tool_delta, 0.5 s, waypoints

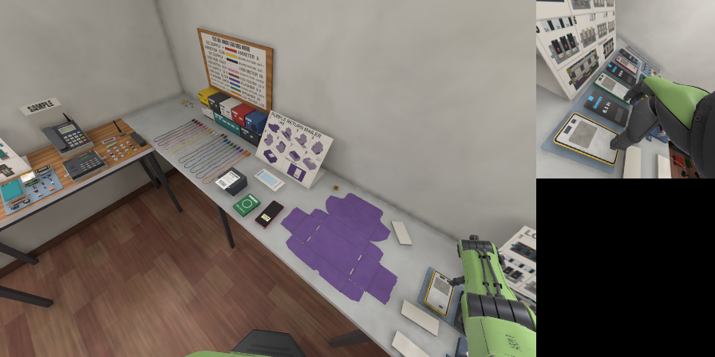R 668 751 159, 0 100 0, 71 0 -70, 82, tips 15 -2 124, 24 95 126, 6 96 125, -10 40 66. Base. Head 6 48. Camera 881, 0 74 67, 100 0 0

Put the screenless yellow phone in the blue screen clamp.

R500503500500500500501t500500500m500500500r500500500 B498500552
